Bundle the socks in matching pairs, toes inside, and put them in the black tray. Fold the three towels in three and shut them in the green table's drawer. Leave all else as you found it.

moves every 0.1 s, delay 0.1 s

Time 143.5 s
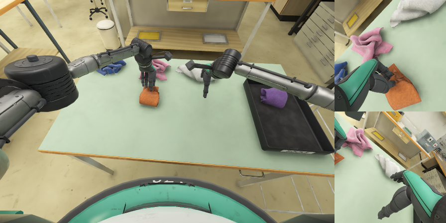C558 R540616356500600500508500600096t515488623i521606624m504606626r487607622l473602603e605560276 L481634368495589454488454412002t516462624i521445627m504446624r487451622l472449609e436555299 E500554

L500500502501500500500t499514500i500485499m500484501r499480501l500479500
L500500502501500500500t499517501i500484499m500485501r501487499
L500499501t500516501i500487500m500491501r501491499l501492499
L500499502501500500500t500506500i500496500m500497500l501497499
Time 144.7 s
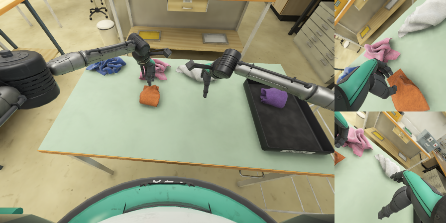C558 R540616356500600500508500600096t515488623i521606624m504606626r487607622l473602603e605560275 L479625373497597475487475404032t515477624i521430625m504430625r488429622l473428609e423551298 E500554

R499499500 L477479490512500498500
R494499500 L473481488512500498500
R488500501 L472484487511500498500
R482501501500501499500 L471486487509500499500
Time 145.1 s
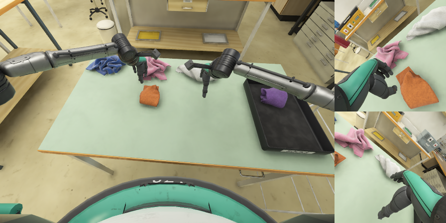C558 R538616356499600500508500600096t515488623i521606624m504606626r487607622l473602603e603560277 L469617369499600493487493401032t515477624i521430625m504430625r488429622l473428609e405546291 E500554

R478501502 L470489488507500499500
R474500502500501500500e482503514 L469491489
R473500502 L468492489501500500500
R472500502500501500500 L468491490
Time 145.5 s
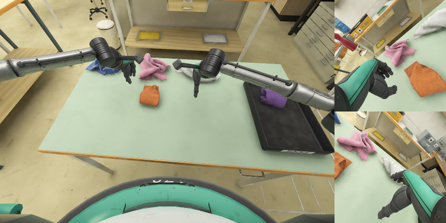C558 R528616357500600500509500600096t515488623i521606624m504606626r487607622l473602603e596562282 L456613364500600500487500401032t515477624i521430625m504430625r488429622l473428609e393544281 E500554

R471501502 L468492490
R471500502500501500500 L468493490e481492479
R471501502 L468495489e482491479
R471501502500501500500 L468495490e484492479
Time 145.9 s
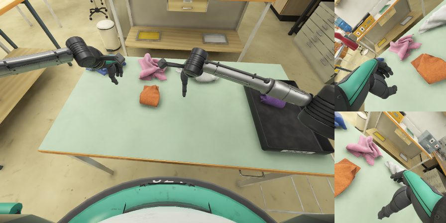C558 R516616358500600500511500599096t515488623i521606624m504606626r487607622l473602603e587564287 L443610360500600501487501401032t515477624i521430625m504430625r488429622l473428609e385541273 E500554

R471501502500501500500 L468496490e485494478
R473499502501501500500 L470496491
R477500501501501500500 L473499491
R481500501 L478499493
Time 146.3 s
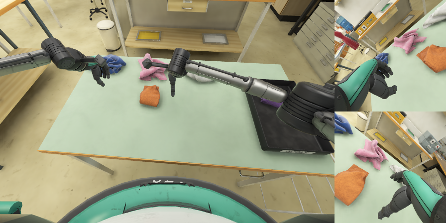C558 R505617359500600500512500599096t515488623i521606624m504606626r487607622l473602603e577566291 L430609357500600500487500401032t515477624i521430625m504430625r488429622l473428609e380540264 E500554

R485500501500501500500 L483500494
R491500501 L490500497
hold
hold
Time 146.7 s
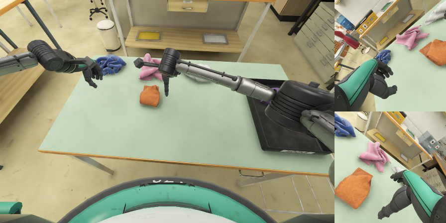C558 R501617359500600500513500599096t515488623i521606624m504606626r487607622l473602603e573566292 L425609355500600500487500401032t515477624i521430625m504430625r488429622l473428609e378539261 E500554

hold
hold
hold
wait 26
R495500500
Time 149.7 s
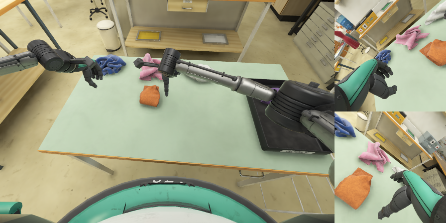C558 R501617359500600500513500599096t515488623i521606624m504606626r487607622l473602603e573566292 L425609355500600500487500401032t515477624i521430625m504430625r488429622l473428609e378539261 E500554

R490500500
R485500500
R483501501501499500500e486498505
R479502501
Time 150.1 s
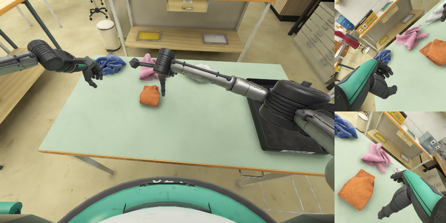C558 R495617359500600500512500599096t515488623i521606624m504606626r487607622l473602603e568566293 L425609355500600500487500401032t515477624i521430625m504430625r488429622l473428609e378539261 E500554

R478504501
R477504500
R478506500500499500500
R478508500501499500500
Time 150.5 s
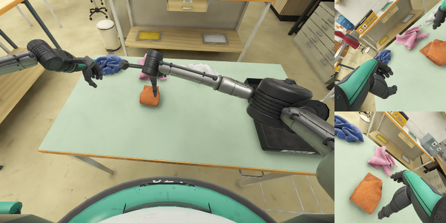C558 R486619359500600500511500599096t515488623i521606624m504606626r487607622l473602603e559566294 L425609355500600500487500401032t515477624i521430625m504430625r488429622l473428609e378539261 E500554

R479510501501499500500
R480513501501499500500
R483515501501499500500
R487518500
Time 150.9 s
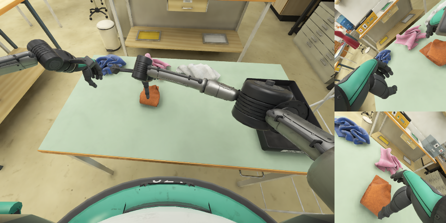C558 R478625360500600501510499599096t515488623i521606624m504606626r487607622l473602603e550568293 L425609355500600500487500401032t515477624i521430625m504430625r488429622l473428609e378539261 E500554

R491520500
R494522500e490504497
R496522500e492503497
R499521500e493501498
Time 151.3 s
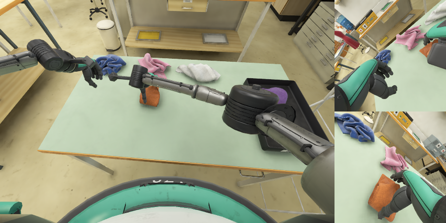C558 R475633360500600502510498600096t515488623i521606624m504606626r487607622l473602603e546569292 L425609355500600500487500401032t515477624i521430625m504430625r488429622l473428609e378539261 E500554

R500519500e495498499
R500515500e496499500
R500512500e497502498
R500507500e498502498
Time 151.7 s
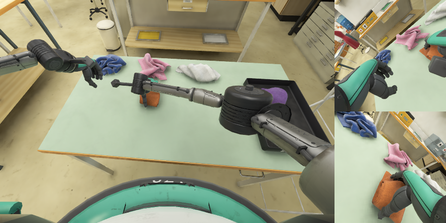C558 R474640360500600502510498599096t515488623i521606624m504606626r487607622l473602603e543570292 L425609355500600500487500401032t515477624i521430625m504430625r488429622l473428609e378539261 E500554

hold
hold
Rm501500499
hold
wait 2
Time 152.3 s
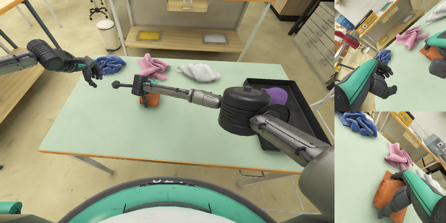C558 R474641360500600502510498599096t515488623i521606624m504607625r487607622l473602603e543570292 L425609355500600500487500401032t515477624i521430625m504430625r488429622l473428609e378539261 E500554

hold
Rm500500501
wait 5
Rm500499500
hold
hold
hold
Rt500505501i500496501m501498500r500499500l500498501
Rt500511501i500491501m500493500r500493500l500494503
Rt500516501i500486501m500488500r500488500l500490505
Rt500514500i500487500m500487500r500489500l500488504
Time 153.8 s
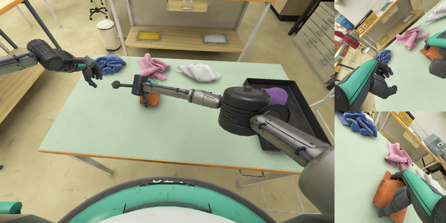C558 R474641360500600502510498599091t515495624i521599625m504603625r488602622l473597606e543570292 L425609355500600500487500401032t515477624i521430625m504430625r488429622l473428609e378539261 E500554

Rt500513500i500488500m500487500r500489500l500489502
Rt500514500i500488500m500487500r500489500l500489501
Rt500514500i500487500m500488500r500489500l500489500
Rt500506500i500488500m500488500r500489500l500496500
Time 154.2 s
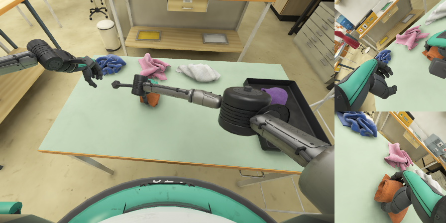C558 R474641360500600502510498599058t515512624i521584625m504587625r488588622l473582609e543570292 L425609355500600500487500401032t515477624i521430625m504430625r488429622l473428609e378539261 E500554

Rt500503500i500495500m500489500r500488500l500496500
Rt499502500i500495500m500496500r500495500
Ri500496500m500496500r500495500
Rt500504500
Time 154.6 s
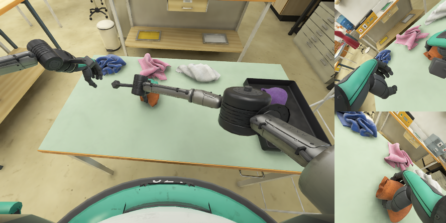C558 R474641360500600502510498599045t515516624i521577625m504576625r488577622l473577609e543570292 L425609355500600500487500401032t515477624i521430625m504430625r488429622l473428609e378539261 E500554

Rt500503500i500498500m500499500r500494500l500497500
Rt501519496i500490498m500496499r500495500l500496500
Rt503532491i499483496m500492498r500495500l500496500
Rt503530490i499483496m500491498r500496500l500496500
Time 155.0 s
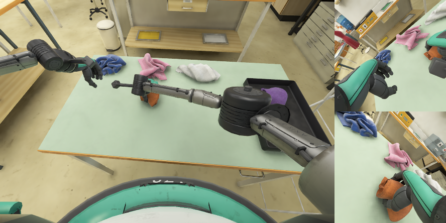C558 R474641360500600502510498599031t516527623i521571625m504573624r488572622l472573609e543570292 L425609355500600500487500401032t515477624i521430625m504430625r488429622l473428609e378539261 E500554

Rt501514496i500490498m500493499r500494499l500495500
Rt499501501i500494500m500496501r500494499l500494500
Rt499497502i500496500m500498501
Rt499497501i500497500m500498500r500495500l501496500
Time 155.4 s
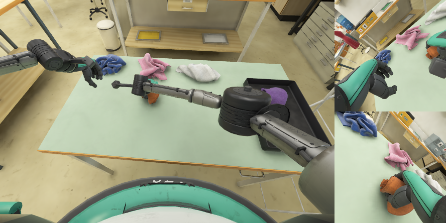C558 R474641360500600502510498599015t516536621i521565624m504567624r487566622l472568609e543570292 L425609355500600500487500401032t515477624i521430625m504430625r488429622l473428609e378539261 E500554

Rt499497501i500498500m500498500r500495500l501496500
Rt499497501i500499500
Rt499497501i500500501m500500501
hold
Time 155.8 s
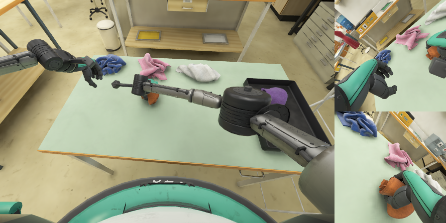C558 R474641360500600502510498599020t516530623i521565624m504566625r487562622l472564610e543570292 L425609355500600500487500401032t515477624i521430625m504430625r488429622l473428609e378539261 E500554

hold
Rm500499500l500499500
Rr500498500 L500500500
Rt500500501
hold
Rl500499500
Ri501499500m500499500r500498500l500498500
Rt500502499
hold
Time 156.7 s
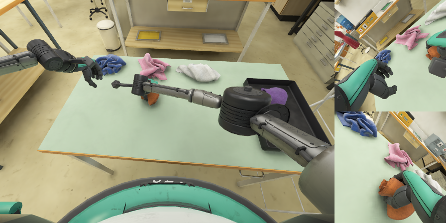C558 R474641360500600502510498599022t516527624i521564625m504565625r487560622l472561610e543570292 L425609355500600500487500401032t515477624i521430625m504430625r488429622l473428609e378539261 E500554

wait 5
R500496499
R501489499
R501482500
R503477501
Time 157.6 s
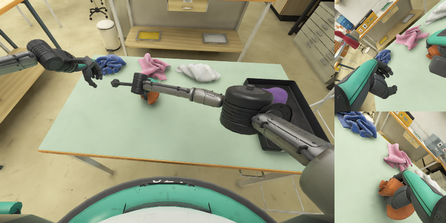C558 R475637360500600502510498599022t516527624i521564625m504565625r487560622l472561610e545569292 L425609355500600500487500401032t515477624i521430625m504430625r488429622l473428609e378539261 E500554

R504473500
R506471499
R510472498
R515475497e522490506
